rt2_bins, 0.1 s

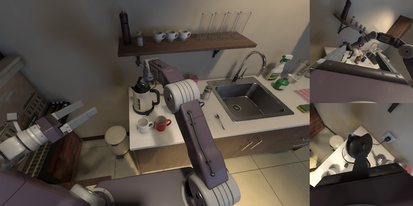R 678 -48 286, 55 11 -83, 71 -58 39, 0. L 372 204 445, 69 -72 -9, -67 -68 31, 110. Camera 20 -10 817, 67 -10 -74, -15 -99 0

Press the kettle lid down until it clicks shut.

0 131 137 122 128 126 131 254 128 128 128 128 128 128 0
